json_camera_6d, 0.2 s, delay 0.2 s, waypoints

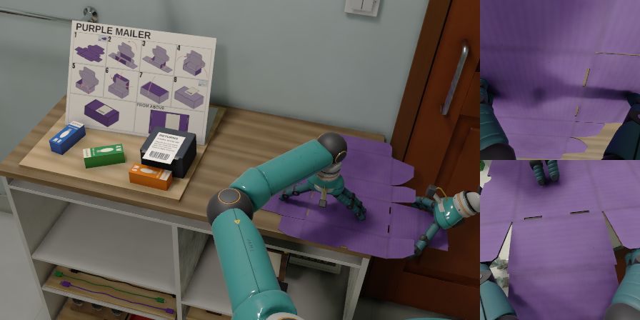R 423 176 1391, -68 44 58, 29 -57 77, 126, tips 0 -101 126, 12 101 130, -12 101 130. L 210 125 1413, 2 65 76, -97 -18 18, 126, tips 0 102 125, 12 -103 128, -12 -102 129. Base. Camera 995, 4 -76 -64
{"right": {"position": [0.423, 0.176, 1.391], "rotation": [-0.670, -0.695, -0.262, 0.291, -0.570, 0.768], "gripper": 0.126, "thumb": [0.000, -0.101, 0.126], "index": [0.012, 0.101, 0.130], "middle": [-0.012, 0.101, 0.130]}, "left": {"position": [0.210, 0.125, 1.413], "rotation": [-0.256, 0.740, -0.622, -0.966, -0.181, 0.182], "gripper": 0.126, "thumb": [0.000, 0.102, 0.125], "index": [0.012, -0.103, 0.128], "middle": [-0.012, -0.102, 0.129]}, "base": [0.000, 0.000, 0.000]}

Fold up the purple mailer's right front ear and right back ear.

{"right": {"position": [0.402, 0.141, 1.370], "rotation": [-0.663, -0.699, -0.269, 0.291, -0.571, 0.767], "gripper": 0.126, "thumb": [0.000, -0.103, 0.125], "index": [0.012, 0.103, 0.128], "middle": [-0.012, 0.102, 0.128]}, "left": {"position": [0.211, 0.130, 1.417], "rotation": [-0.260, 0.737, -0.624, -0.966, -0.190, 0.178], "gripper": 0.126, "thumb": [0.000, 0.102, 0.125], "index": [0.012, -0.101, 0.130], "middle": [-0.012, -0.102, 0.128]}, "base": [0.000, 0.000, 0.000]}
